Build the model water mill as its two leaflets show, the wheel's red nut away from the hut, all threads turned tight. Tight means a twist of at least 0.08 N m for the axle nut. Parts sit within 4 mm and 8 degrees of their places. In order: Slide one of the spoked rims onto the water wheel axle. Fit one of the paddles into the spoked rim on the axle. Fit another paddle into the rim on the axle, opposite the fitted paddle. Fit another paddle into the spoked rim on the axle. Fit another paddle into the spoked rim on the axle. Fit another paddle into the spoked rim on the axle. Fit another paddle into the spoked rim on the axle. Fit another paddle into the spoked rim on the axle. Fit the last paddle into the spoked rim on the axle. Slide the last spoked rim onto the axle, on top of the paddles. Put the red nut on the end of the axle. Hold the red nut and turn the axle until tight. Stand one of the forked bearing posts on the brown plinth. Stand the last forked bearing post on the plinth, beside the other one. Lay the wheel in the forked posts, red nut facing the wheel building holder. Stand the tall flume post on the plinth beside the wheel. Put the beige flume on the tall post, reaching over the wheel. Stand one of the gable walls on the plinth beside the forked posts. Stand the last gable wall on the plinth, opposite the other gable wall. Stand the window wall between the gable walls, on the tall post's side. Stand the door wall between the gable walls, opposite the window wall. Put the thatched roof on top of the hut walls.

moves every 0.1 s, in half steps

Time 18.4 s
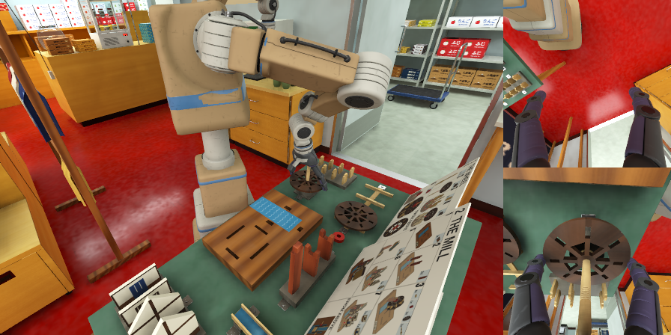C533 R546635433519597518430500571125t500428647i500570648e556535380 L518559554500600500473500596126t500575646i500426647e473476582

R498500499
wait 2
Rt500509502i500487503
Rt500503501i500496501
Rt500499500i500501500
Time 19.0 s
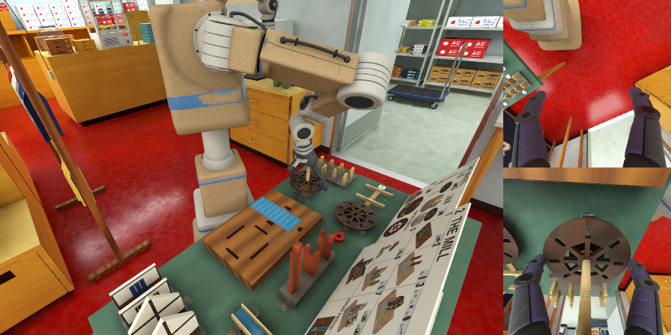C533 R546635433519597518429500571126t500427647i500570647e556536380 L518559555500600500473500596126t500575646i500426647e473476582

Rt500497499i500503500
Rt500495498i500505499
Rt500489494i500510495
Rt500492495
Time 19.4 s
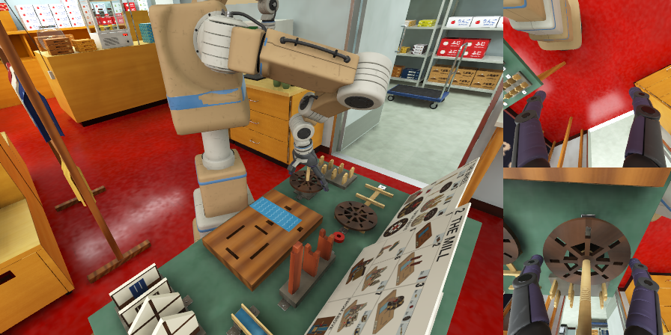C533 R546635433518597518430500571126t500421644i500576646e556536380 L518559555500600500473500596126t500575646i500426647e473476582

Rt500496497
Ri500503498
hold
hold
hold
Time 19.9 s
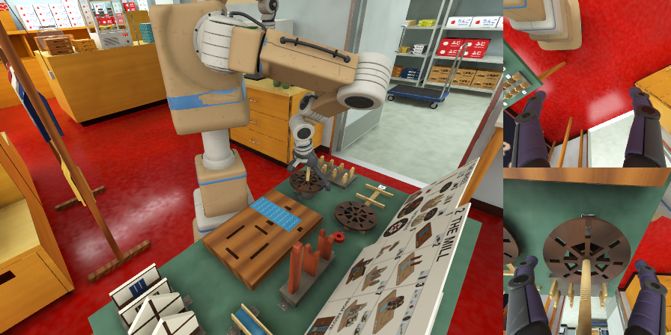C533 R546635433519597518430500571126t500416641i500583642e556536380 L518559555500600500473500596126t500575646i500426647e473476582

R498494499
R498476499
R498454499
R499440497e510452507
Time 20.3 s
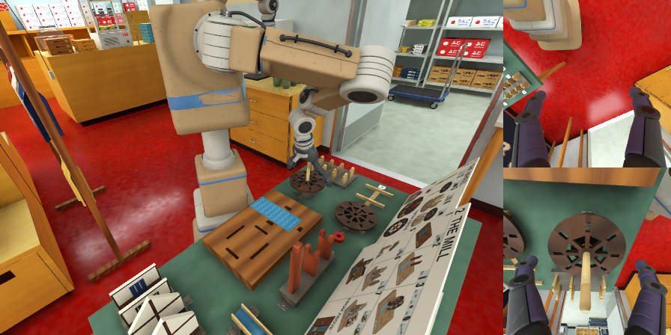C533 R546629433518597518429500571126t500416641i500583642e557532380 L518559554500600500473500596126t500575646i500426647e473476582

R500438500t500508505i500493504
R503442506t500514505i500487505
R510454519t500513504i500488504
R528466546i500490502
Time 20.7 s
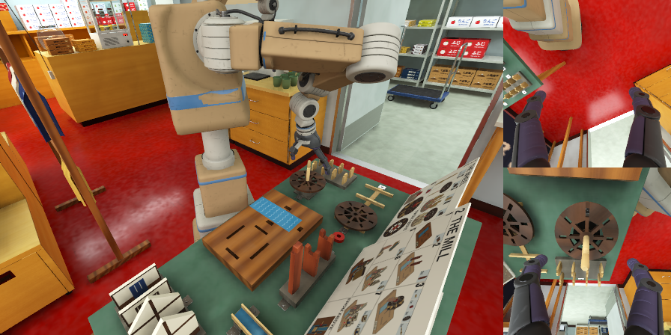C533 R548618435519597518430500571124t500430646i500571646e559523382 L518559554500600500473500596126t500575646i500426647e473476582

R544474575t500501500i500486501
R553484596t500501500i500487500
R556494604t500506500i500488500
R556508609t500510500i500489500e491510586
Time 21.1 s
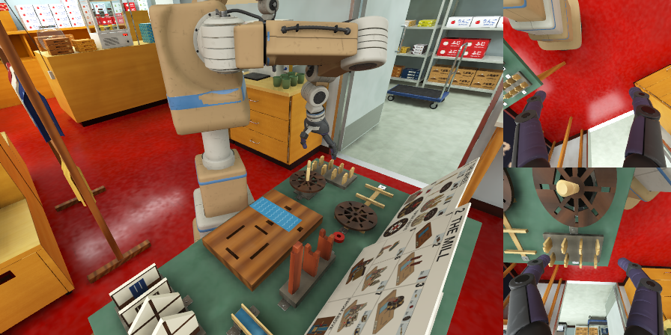C533 R560617456518597517430500571104t500435646i500555647e559521396 L518559555500600500473500596126t500575646i500426647e473476582

R551518604503500499500t500510500i500488500e484516591
R544526589t500509500i500488500
R533534567t500508500i500488500
R519534537t500508500i500488500
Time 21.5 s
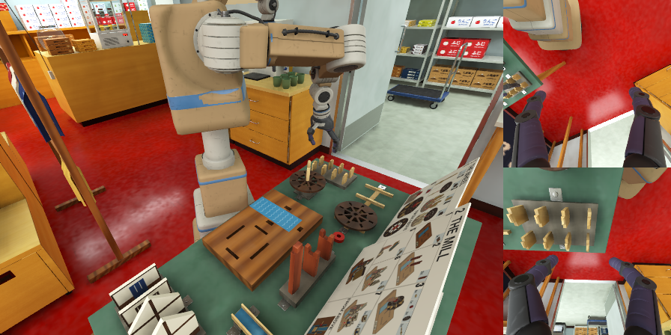C533 R568623473518597518429500571077t500447646i500541647e555525413 L518559555500600500473500596126t500575646i500426647e473476582

R506532514t500508500i500488500
R500520500t500509500i500488500
Rt500509500i500488500
Rt500509500i500488500
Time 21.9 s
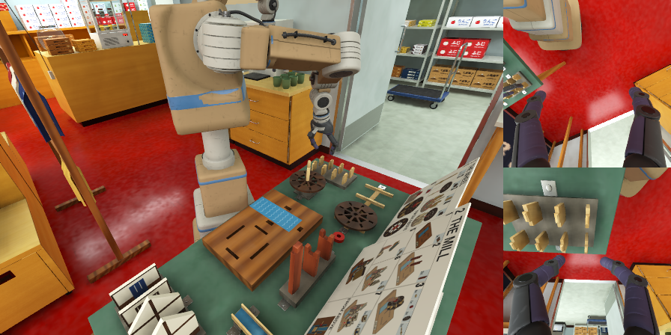C533 R569627474518597518429500571051t500459646i500526647e554529416 L518559555500600500473500596126t500575646i500426647e473476582

Rt500511500i500495500
R499500497t500512500i500495500
Rt500512500i500496500
Rt500513500
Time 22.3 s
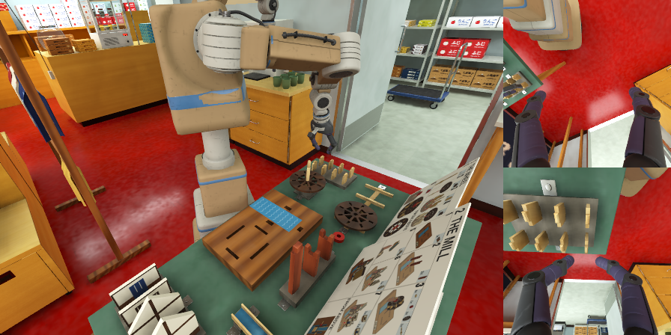C533 R569627474518597519430500571030t500473646i500520647e554529416 L518559555500600500473500596126t500575646i500426647e473476582

Rt500503499i500494499
Rt500505498i500490497
Rt500503499i500497499
Rt500507499i500495498
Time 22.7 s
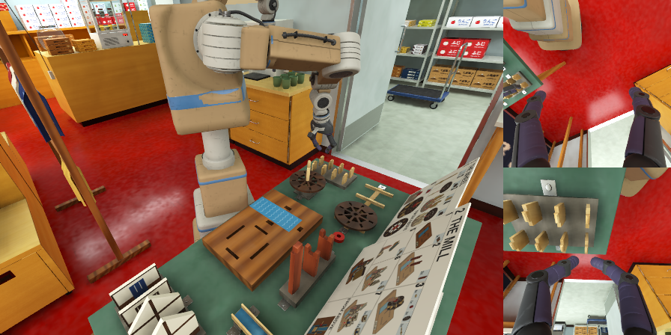C533 R569627474518597519430500571017t500480645i500513645e554529416 L518559555500600500473500596126t500575646i500426647e473476582

Rt500502501i500506502
hold
hold
hold
hold
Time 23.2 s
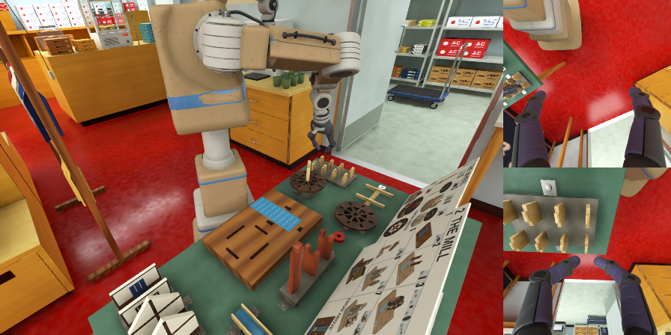C533 R569627474518597519430500571021t500481646i500518647e554529416 L518559555500600500473500596126t500575646i500426647e473476582

R498496495
hold
hold
hold
